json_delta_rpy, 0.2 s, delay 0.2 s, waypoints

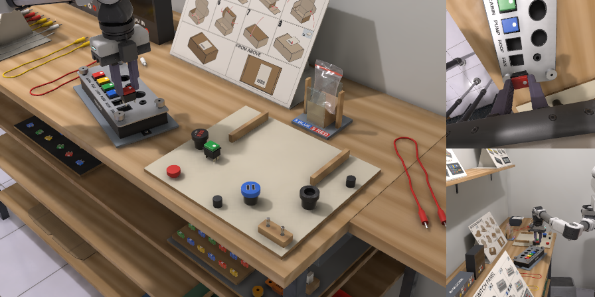R 612 47 116, -1 0 -100, 97 -25 -1, 26. Base. Camera -36 -823 736, 59 54 -60, 66 -75 -4

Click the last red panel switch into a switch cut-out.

{"arm": {"position": {"x": 1.7, "y": 22.0, "z": -9.6}, "rotation": {"roll": 0.5, "pitch": 0.0, "yaw": -4.8}, "grip": 0.00}, "base": {"forward": 0.3, "left": -0.3, "turn_left": 0.0}}
